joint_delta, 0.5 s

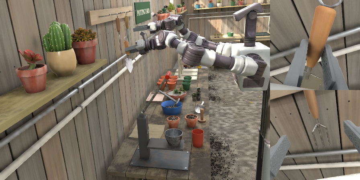R joints 103 24 -52 81 -59 -55 105, 762 -134 1646, 100 5 -7, 5 -100 0, 104. L joints 108 21 -82 77 -45 -39 86, 802 63 1531, 97 -15 -21, -24 -82 -52, 25. Torso joints 932. Camera 456 1628 1807, 18 -93 -32, -98 -17 -8

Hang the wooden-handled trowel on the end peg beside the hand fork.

R499501500502500499501500 L475526539491648466559475 T501
